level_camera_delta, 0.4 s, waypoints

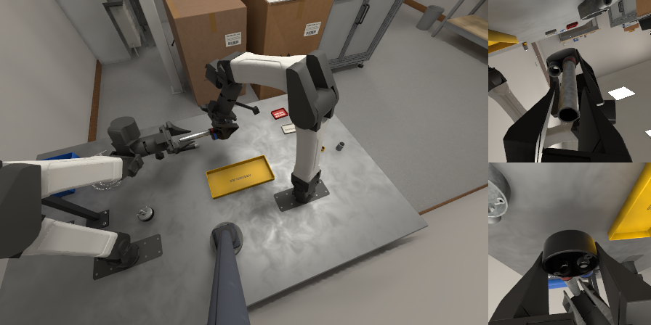R -79 533 460, -44 86 -27, 51 -1 -86, 64. L -193 510 410, 85 17 49, -36 -49 80, 35. Camera 630, 0 86 51, 100 0 0

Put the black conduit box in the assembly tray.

R500500500500500500490 L502501499415482451500
